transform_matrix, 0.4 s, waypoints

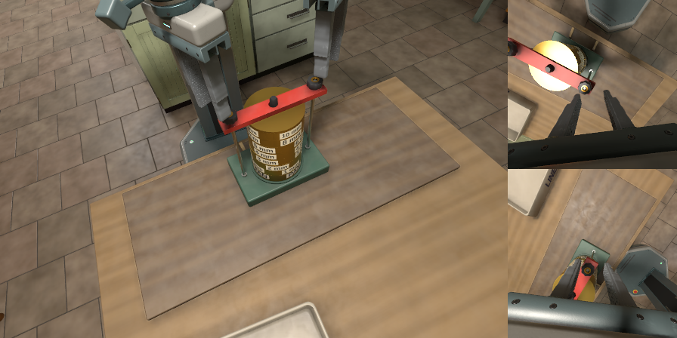R 579 -52 305, 8 2 -100, -90 -43 -8, 48. L 563 176 306, 9 -1 -100, -66 75 -7, 48. Base. Camera 944 -65 644, -53 9 -84, 33 94 -10
right matrix: 0.427 -0.900 0.082 0.579 -0.904 -0.427 0.022 -0.052 0.015 -0.083 -0.996 0.305; gripper: 0.048
left matrix: -0.749 -0.657 0.086 0.563 -0.660 0.751 -0.011 0.176 -0.057 -0.065 -0.996 0.306; gripper: 0.048
base: 0.000 0.000 0.000

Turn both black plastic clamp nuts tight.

right matrix: 0.423 -0.859 0.289 0.559 -0.906 -0.410 0.106 -0.124 0.027 -0.306 -0.952 0.322
left matrix: -0.721 -0.621 0.307 0.545 -0.664 0.746 -0.052 0.250 -0.197 -0.241 -0.950 0.323
